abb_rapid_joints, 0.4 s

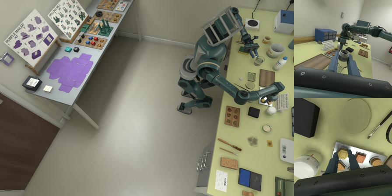R joints 96 39 -100 79 -85 85 10, 548 -232 832, 1 0 -100, -50 87 -1, 28. L joints 87 75 -99 135 -137 -6 -142, 401 85 975, 43 -90 -6, -90 -43 0, 24. Torso joints 265. Base. Camera -57 -1132 2184, -22 42 -88, 94 32 -8
T_ROB_R: MoveAbsJ [96.1,38.6,-99.8,78.9,-84.6,84.8,10.0], vmax, fine, tool0;
T_ROB_R: g_MoveTo 27.7;
T_ROB_L: MoveAbsJ [87.2,74.7,-99.2,135.0,-137.2,-5.8,-142.2], vmax, fine, tool0;
T_ROB_L: g_MoveTo 24.4;
Set_torso [264.7];
Set_base [0.0,0.0,0.0];

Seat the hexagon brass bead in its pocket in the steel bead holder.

T_ROB_R: MoveAbsJ [96.0,38.6,-99.8,78.9,-84.6,84.7,10.0], vmax, fine, tool0;
T_ROB_R: g_MoveTo 42.7;
T_ROB_L: g_MoveTo 0.1;
Set_base [0.1,0.1,0.0];
